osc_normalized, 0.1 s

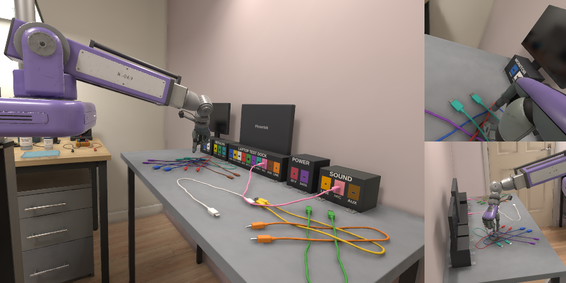R 548 231 62, -15 5 -99, 43 90 -2, 8, tips 15 29 122, 15 66 123, 6 36 87, -8 31 78, -18 33 70. Base. Camera 262 -756 248, 35 93 -14, 94 -34 5

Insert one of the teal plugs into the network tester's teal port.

[-0.020, 0.036, -0.012, -0.009, 0.003, 0.079, 0.83, 0.000, 0.000, 0.000, 0.000, 0.000, 0.000, 0.000, 0.000, 0.000, 0.000, 0.000, 0.000, 0.000, 0.000, 0.000, 0.000, 0.000, 0.000]
